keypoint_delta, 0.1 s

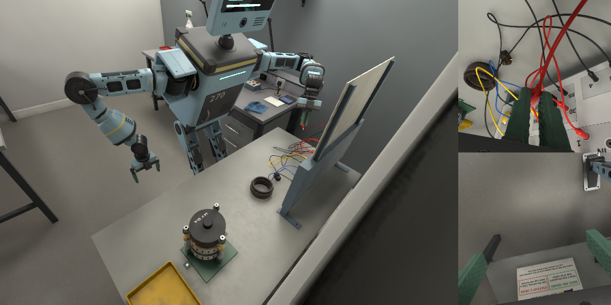R -353 845 744, 1 100 2, 71 -2 70, 110. L 433 565 905, -9 87 -49, 98 0 -18, 10. Base. Camera 1563, 6 66 75, 100 -9 0

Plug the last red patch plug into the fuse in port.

R500500500 L502500490516497501536496487 B500500500
